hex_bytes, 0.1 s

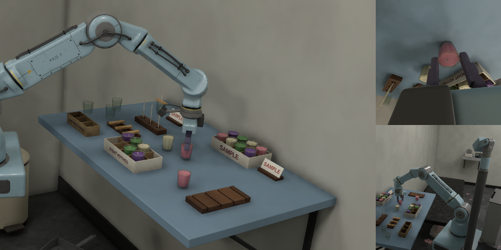R 80 749 1847, 0 100 0, -1 0 -100, 38. Base. Camera 806, 4 35 94, 99 -11 0

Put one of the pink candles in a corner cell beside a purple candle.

7F57FC723800800800FFF800800800
